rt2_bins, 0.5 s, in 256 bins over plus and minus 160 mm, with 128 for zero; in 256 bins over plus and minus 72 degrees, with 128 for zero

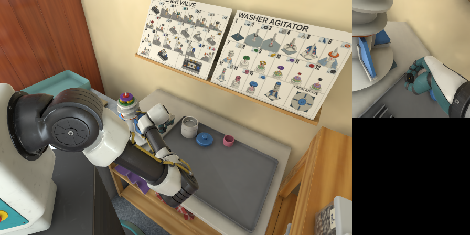R 374 -433 95, -1 0 -100, 88 -47 0, 24, tips 15 27 124, 23 66 125, 6 66 125, -11 42 56, -22 42 51. Base. Camera -299 -286 820, 70 -22 -68, -27 -96 3

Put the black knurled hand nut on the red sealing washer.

0 147 144 171 128 128 163 231 129 130 127 128 127 128 128 128 128 128 128 128 128 128 128 128 128 128
